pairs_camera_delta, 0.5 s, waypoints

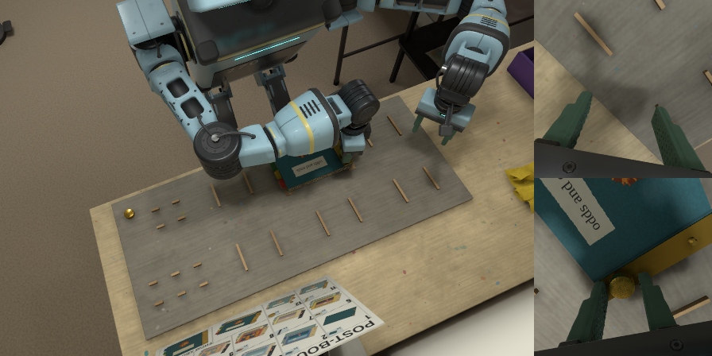R 202 -68 1033, 4 45 89, -5 -89 45, 34. L 403 -110 984, 5 45 89, -85 -44 27, 64. Base. Camera 954, -4 -45 -89

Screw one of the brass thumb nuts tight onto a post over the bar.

R: position x=+0 y=+0 z=+0 rotation rx=+1.6 ry=+16.7 rz=+32.9 grip=-34
